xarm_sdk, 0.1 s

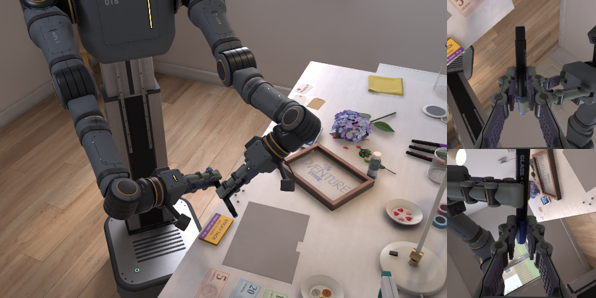R 595 68 313, -29 91 -29, -29 -37 -88, 13. L 635 92 304, -14 -68 -72, 35 -72 60, 13. Camera 1327 -172 990, -74 28 -61, 35 94 -1
right.set_servo_cartesian([594.7, 68.4, 313.1, -108.4, 21.8, 10.4])
right.set_gripper_position(105)
left.set_servo_cartesian([635.0, 91.9, 303.9, 140.1, 19.9, 10.1])
left.set_gripper_position(101)

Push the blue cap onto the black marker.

right.set_servo_cartesian([599.1, 68.3, 311.7, -109.0, 21.4, 8.8])
right.set_gripper_position(1)
left.set_servo_cartesian([629.4, 89.3, 306.0, 139.5, 21.0, 8.7])
left.set_gripper_position(2)
